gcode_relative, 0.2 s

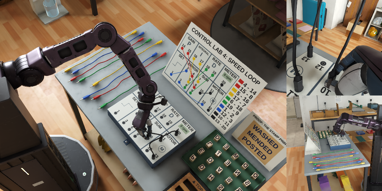R -243 -511 75, -47 -17 -87, -43 90 6, 0, tips 15 33 103, 13 51 106, 5 38 53, -9 36 47, -18 35 43. Base. Camera -690 -292 1170, 49 -21 -85, -39 -92 1

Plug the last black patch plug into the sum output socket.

G91 G1 X0.8 Y-1.6 Z-5.7 A0.3 B-0.3 C-0.1 S0.0
M100 (thumb) -1.3 -1.9 2.5
M100 (index) 0.3 -0.7 -1.0
